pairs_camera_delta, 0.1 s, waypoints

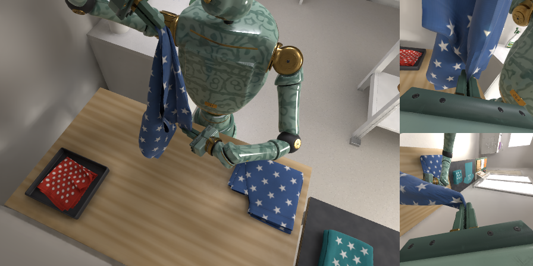R -103 -265 615, 69 69 22, 59 -37 -72, 3. L -54 -13 967, -75 -43 50, 64 -65 40, 3. Base. Camera 1090, 5 -50 -86

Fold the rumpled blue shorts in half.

R: position x=+1 y=+0 z=+0 rotation rx=-0.2 ry=+0.0 rz=+0.3 grip=-1 | L: position x=+1 y=+1 z=+0 rotation rx=-0.3 ry=-0.2 rz=+0.1 grip=-3 | base forward=-1 left=+1 turn_left=-1.6
